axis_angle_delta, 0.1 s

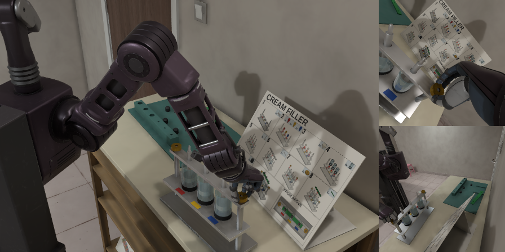R 183 -507 199, 1 -1 -100, 94 -33 1, 21, tips 12 21 104, 20 56 106, 5 55 105, -9 34 48, -18 35 43. Base. Camera -552 -745 862, 76 39 -52, 46 -89 -1

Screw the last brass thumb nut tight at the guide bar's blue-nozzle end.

position: -0.1 0.0 -0.1; rotation: 0.07 0.16 -0.98 4.1; gripper: 2.3; thumb: 0.0 -0.2 0.0; index: 0.0 0.2 0.0; middle: 0.0 0.2 0.0; ring: 0.1 -0.1 0.0; little: 0.1 -0.1 0.0
base: 0.0 0.0 0.0
